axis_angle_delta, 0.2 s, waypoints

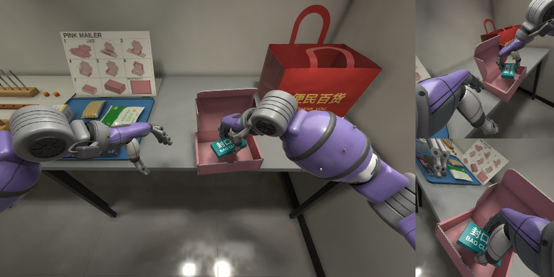R 510 -68 864, 0 0 -100, 90 44 0, 49, tips 15 13 125, 21 77 125, 4 77 125, -13 77 122. L 429 136 911, -6 -35 -94, -91 40 -9, 85, tips 15 3 124, 21 -97 126, 4 -97 125, -13 -97 122. Base. Head 0 49. Camera 178 1 1265, 66 0 -75, 0 -100 0

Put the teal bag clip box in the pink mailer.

right position: 0.4 -0.1 -0.6; rotation: 0.84 -0.33 -0.44 0.3; gripper: 3.4; thumb: 0.0 2.3 -0.3; index: -0.1 -1.3 -0.2; middle: 0.0 -0.5 -0.1; ring: 0.0 -0.3 0.0
left position: -0.1 0.0 0.0; gripper: 8.5; thumb: 0.0 0.0 0.0; middle: 0.1 0.0 0.0; ring: 0.0 0.0 0.0
base: 0.1 0.0 0.0
head: -0.4 0.2
